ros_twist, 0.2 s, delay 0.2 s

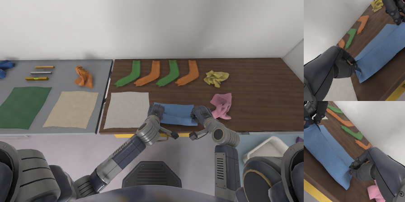R 393 -229 852, 28 -1 -96, 94 23 27, 0, tips 16 40 125, 22 51 126, 6 51 126, -13 47 122, -28 49 109. L 402 -39 850, 28 -2 -96, -91 31 -27, 0, tips 18 -56 120, 17 -64 127, 5 -39 120, -13 -47 122, -28 -50 109. Base. Head 0 57. Camera 101 -1 1470, 54 0 -84, 0 -100 0

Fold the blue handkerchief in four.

right_twist: {linear: {x: 0.038, y: -0.002, z: -0.001}, angular: {x: 0.00, y: -0.05, z: -0.02}}
right_gripper: {position: 0.000}
right_thumb: {thumb_x: 0.000, thumb_y: 0.000, thumb_z: 0.000}
right_index: {index_x: 0.000, index_y: 0.000, index_z: 0.000}
right_middle: {middle_x: 0.000, middle_y: 0.000, middle_z: 0.000}
right_ring: {ring_x: 0.000, ring_y: 0.000, ring_z: 0.000}
right_little: {little_x: 0.000, little_y: 0.000, little_z: 0.000}
left_twist: {linear: {x: 0.048, y: -0.001, z: -0.002}, angular: {x: 0.00, y: -0.04, z: -0.03}}
left_gripper: {position: 0.000}
left_thumb: {thumb_x: 0.000, thumb_y: 0.000, thumb_z: 0.000}
left_index: {index_x: 0.000, index_y: 0.000, index_z: 0.000}
left_middle: {middle_x: 0.000, middle_y: 0.000, middle_z: 0.000}
left_ring: {ring_x: 0.000, ring_y: 0.000, ring_z: 0.000}
left_little: {little_x: 0.000, little_y: 0.000, little_z: 0.000}
cmd_vel: {linear: {x: 0.000, y: 0.000}, angular: {z: 0.00}}
head: {pan: 0.00, tilt: 0.00}
